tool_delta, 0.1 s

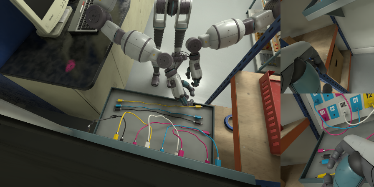R 232 689 318, 75 61 -25, -32 1 -95, 7, tips 24 39 133, 26 77 135, 8 55 93. L 291 837 522, 0 100 0, -34 0 94, 16, tips 24 -32 133, 25 -84 135, 9 -54 93. Base. Camera 1539, -7 88 46, 100 7 0

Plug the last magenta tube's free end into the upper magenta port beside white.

R501536524499506500499t500500500i500500500m500500500 L500499500500500500501t500500500i500500500m500500501
